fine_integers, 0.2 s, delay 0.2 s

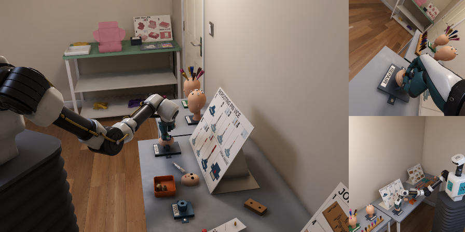R 623 -230 66, 6 3 -100, 81 58 6, 2, tips 19 34 106, 18 58 109, 7 45 69, -10 41 62, -21 40 56. Base. Camera -492 -878 778, 80 42 -42, 45 -89 -4
62269,-23017,6594,14164,27642,845,219,1873,3397,10627,1823,5776,10867,675,4455,6925,-970,4146,6197,-2102,4040,5583,0,0,0

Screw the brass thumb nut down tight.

62215,-22935,6579,14164,27643,845,697,1569,3162,10545,2198,6231,10782,675,4456,6850,-978,4138,6120,-2099,4047,5547,12,13,0
